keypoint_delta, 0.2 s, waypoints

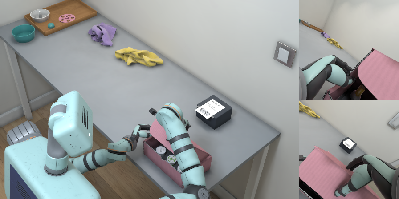R 99 1139 1078, -18 98 7, 76 9 64, 58, tips 13 -1 105, 18 66 105, 3 74 106. L 19 1205 1156, 95 22 22, 23 0 -97, 1, tips 12 -31 104, 18 -45 105, 2 -45 105. Base. Camera 2070, 0 67 75, 100 0 0

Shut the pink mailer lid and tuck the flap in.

R497504499521506516495498494t500506500i500499500m500500500 L501501501499500501502500493t501487495i499507497m501507497 B500500500
